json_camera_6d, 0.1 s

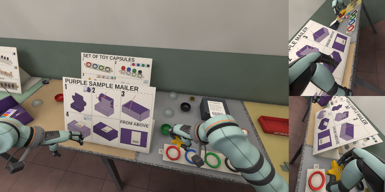R 121 171 502, 1 73 68, -61 -54 58, 15, tips 14 18 91, 15 54 92, 5 38 53. L -272 192 502, 4 72 69, -81 43 -40, 66, tips 12 0 104, 18 -78 105, 3 -78 105. Base. Camera 1407, -2 -74 -67
{"right": {"position": [0.121, 0.171, 0.502], "rotation": [-0.791, 0.422, -0.443, -0.611, -0.540, 0.579], "gripper": 0.015, "thumb": [0.014, 0.018, 0.091], "index": [0.015, 0.054, 0.092], "middle": [0.005, 0.038, 0.053]}, "left": {"position": [-0.272, 0.192, 0.502], "rotation": [0.590, 0.538, -0.602, -0.806, 0.432, -0.404], "gripper": 0.066, "thumb": [0.012, 0.000, 0.104], "index": [0.018, -0.078, 0.105], "middle": [0.003, -0.078, 0.105]}, "base": [0.000, 0.000, 0.000]}

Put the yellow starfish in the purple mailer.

{"right": {"position": [0.120, 0.171, 0.502], "rotation": [-0.790, 0.424, -0.442, -0.613, -0.538, 0.579], "gripper": 0.000, "thumb": [0.013, 0.021, 0.089], "index": [0.016, 0.046, 0.089], "middle": [0.005, 0.038, 0.053]}, "left": {"position": [-0.273, 0.192, 0.501], "rotation": [0.590, 0.537, -0.603, -0.806, 0.434, -0.403], "gripper": 0.066, "thumb": [0.013, -0.001, 0.105], "index": [0.018, -0.079, 0.105], "middle": [0.003, -0.078, 0.105]}, "base": [-0.002, 0.016, -0.007]}
